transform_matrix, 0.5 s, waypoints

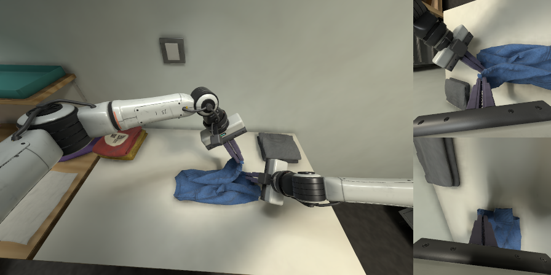R 470 -152 30, 55 29 -79, -84 19 -51, 3. L 482 -94 133, 0 -47 -88, -21 86 -46, 3. Base. Head 3 46. Camera 151 4 572, 70 3 -72, 5 -100 0
right matrix: 0.002 -0.837 0.547 0.470 -0.939 0.187 0.289 -0.152 -0.344 -0.514 -0.786 0.030; gripper: 0.003
left matrix: -0.978 -0.210 -0.005 0.482 -0.183 0.862 -0.472 -0.094 0.103 -0.461 -0.882 0.133; gripper: 0.003
base: 0.000 0.000 0.000
head: 0.050 0.798

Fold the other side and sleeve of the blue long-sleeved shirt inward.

right gripper: 0.006
left matrix: -0.995 -0.103 -0.001 0.479 -0.090 0.872 -0.481 -0.098 0.051 -0.478 -0.877 0.106; gripper: 0.006
